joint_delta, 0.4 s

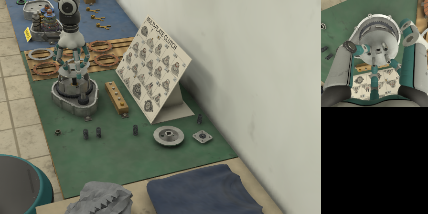R joints 22 15 130 0 36 -42, 425 -147 965, -1 0 -100, 94 34 -1, 59, tips 0 -31 147, 86 -28 146, 29 39 147, -19 27 147, -86 -28 147. Torso joints 724. Base. Camera 136 -1661 1859, 33 74 -58, 93 -37 6

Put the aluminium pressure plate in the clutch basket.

R509520490523498482485t500510496i500500500m494493498r506493497l500500500 B500500500
